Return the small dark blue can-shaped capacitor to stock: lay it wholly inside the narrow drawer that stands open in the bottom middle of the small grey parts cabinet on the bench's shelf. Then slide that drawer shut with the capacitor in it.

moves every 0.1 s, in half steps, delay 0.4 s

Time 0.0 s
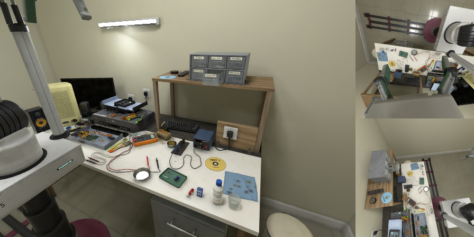C526 R427491367501600499401501514126e305458389

hold
R500504500
R500518500e500518500
R500536500e500536500
R500556500e498552499
R500568500e498558501
R500568500e498558501
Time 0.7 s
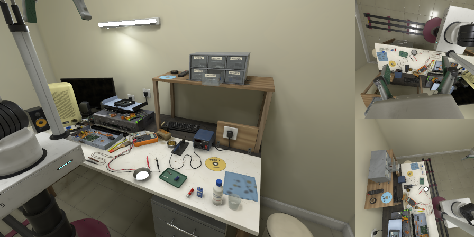C526 R427491367501600499401501514126e304459389

R500562500e498558499
R500556500e500558500
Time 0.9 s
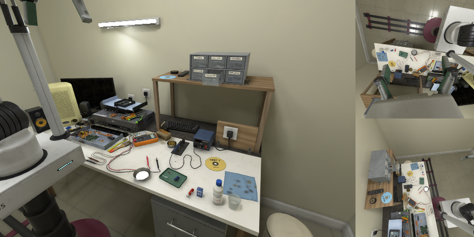C526 R427496367501600499401501514126e304462389

R500552500e502558501
R500540500e504554499
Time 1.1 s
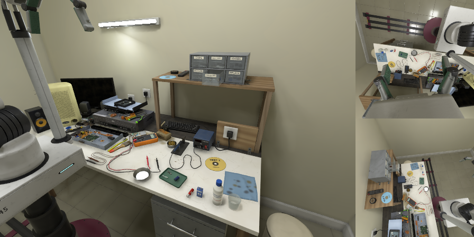C526 R427501367501600499401501514126e304467389

R500524500
hold
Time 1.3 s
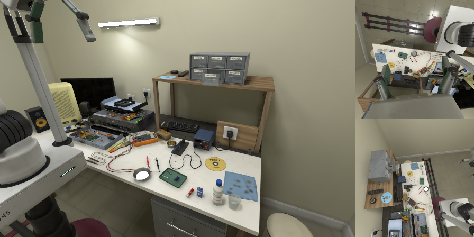C526 R427506367501600499401501514126e304472389

hold
hold
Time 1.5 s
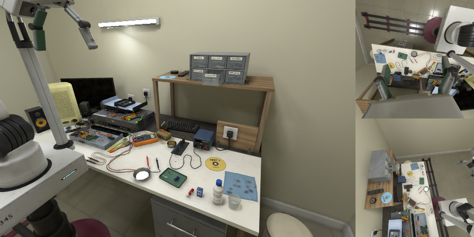C526 R427509367501600499401501514126e304476389

R507520504502514499496
R516538511503530497489
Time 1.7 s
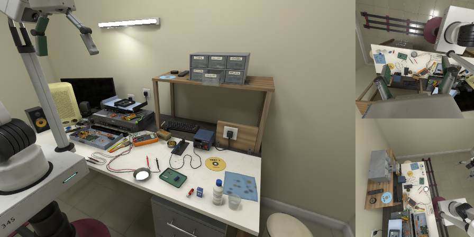C526 R427511367501600499401501514126e305478389

R530570519507556496500
R543594526510576494490
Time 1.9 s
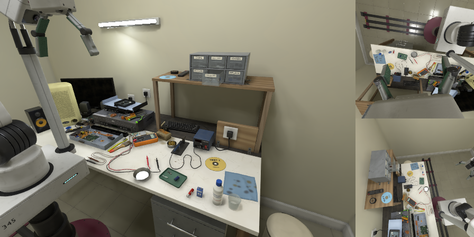C526 R427511367501600499401501514126e305478389

R554614531514594494500
R559626535517604492492
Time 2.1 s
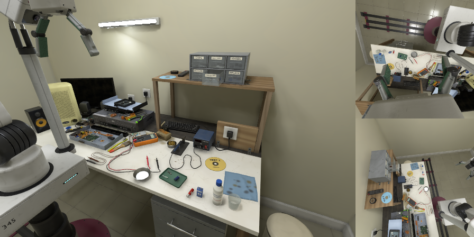C526 R428512368501600500401501517123e304478389

R560632537520608489500
R560634537524610482492
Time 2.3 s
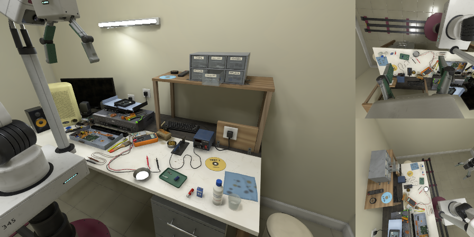C526 R430518369502600501405502532113e305478388

R562632538530610473500
R563630536535608464492
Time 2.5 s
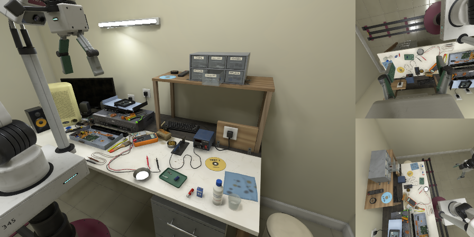C526 R434527372505600504417502555106e306478388

R563628536541606457500
R561626535548602453492
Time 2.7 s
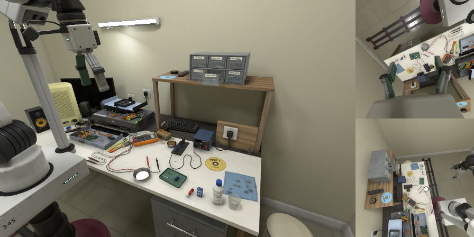C526 R439537375509599507436501577099e307478387

R561624535558598454500
R561624533566594456492
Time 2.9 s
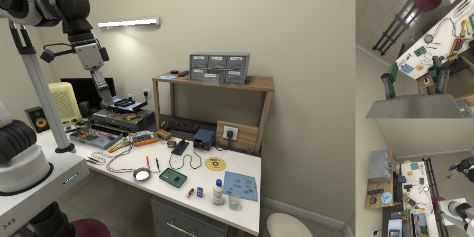C526 R444548378519598510462498592092e305478387

R561626533574590466500
R561628535579588478492
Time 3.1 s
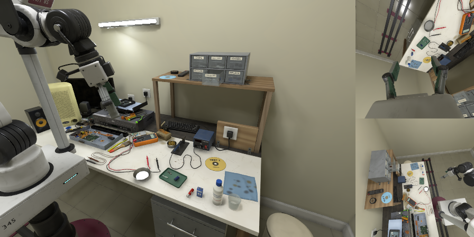C526 R451561381537592513496488599081e303479387

R558628537584584496500
R558630537586580513491
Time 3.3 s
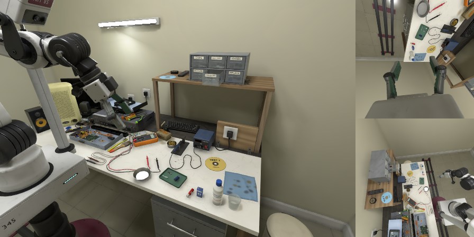C526 R456571384552584516518471594074e304478387

R556632536584576533500
R554634536580574549492
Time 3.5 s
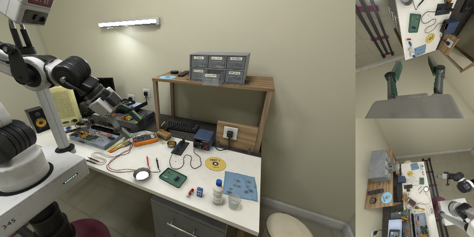C526 R461581387562576519536450579067e312476386

R554634536574574562500
R553632535568574569492
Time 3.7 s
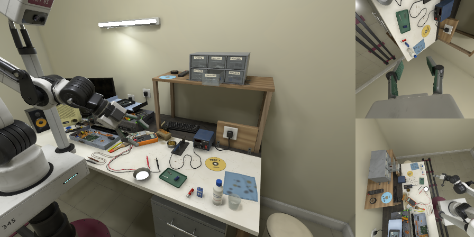C526 R465591390566572522552435555059e326474384

R553632535563576573500
R551630535558578574493
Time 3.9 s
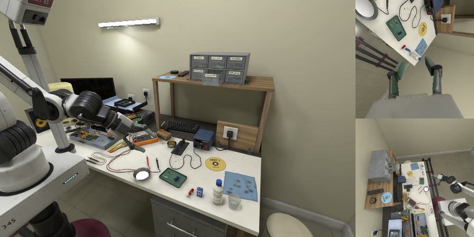C526 R470601392563573526568432528052e343474383

R551628533554580567500
R549620532548578559497
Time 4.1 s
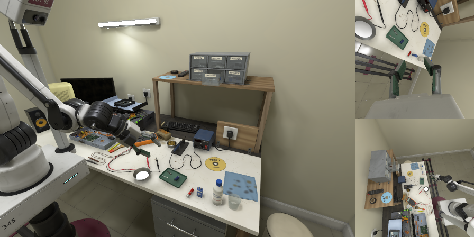C526 R474612395555578529582442500045e360476382

R540600528538566544500
R532576521529552531500
